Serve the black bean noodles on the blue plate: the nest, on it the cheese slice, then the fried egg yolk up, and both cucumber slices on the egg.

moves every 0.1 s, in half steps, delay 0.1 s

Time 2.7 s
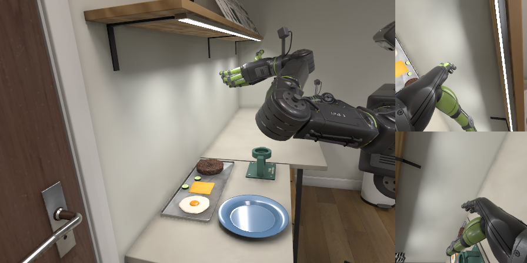C517 R609565571419484443441529576096t515488623i521606624m504606625r487607622l472604602e718601541 L536510482471484594589460520096t516536607i521371607m504372610r487371606l470378587e541533380

Lt499498501i500502502m500502502r500502502l501501501
L498518503509488487500t500496504i500504504m500505504r500505504l501503503
L494544513521472468500t500495504i500504504m500505504
L492560523529464457500t500496504i500504504m500503503r500504503
L491562525531462453500t500497502i500502501m500501501e491492590
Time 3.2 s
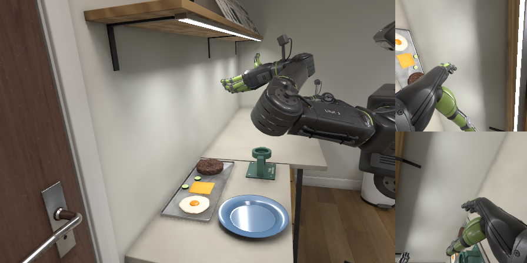C517 R609565571419484443441529576096t515488623i521606624m504606625r487607622l472604602e718601541 L534518484452480585575440528096t515532611i521375611m504375613r487375609l472383592e539533392

L490562522531460453500t500501499i500501501m500501501r500500501e500480579
L491562521531460453500t500498501i500502501m500502500r500500501e508468568
L490560519531460453500t500490505i500507504m500504502e514466559
L488560521531460453500t500498501i500501501m500500501e515470550
L487558523531460453500t500497502i500502501m500501501e516472544
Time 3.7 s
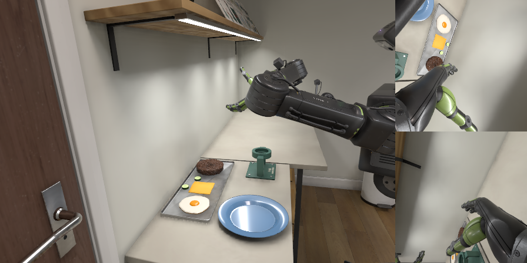C517 R609565571419484443441529576096t515488623i521606624m504606625r487607622l472604602e718601541 L529536490417488554529408525096t515525615i521380614m504378615r487376611l472383592e541525410

L486556522532460452500t500506497i500497498m500498499e513480538
L487556520532460452500t500505497i500498499e503506535
L485558519531462453500t500503498e495528533
L482558520531462453500
L481556521531462453500t500499501
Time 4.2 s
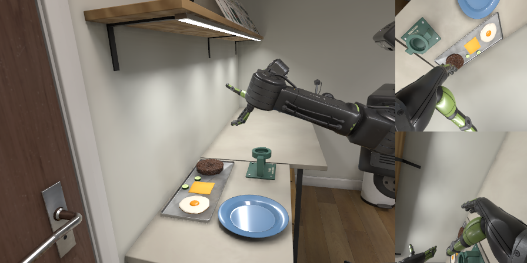C517 R609565572419484443441529576096t515488623i521606624m504606625r487607622l472604602e718601541 L524554495404519519480402498096t515530612i521377613m504376614r487376611l472383592e541528420

L481554521531462453500
L482554520531462453500
L481556518531460453500
L478556519530462455500
L476556518533462454500
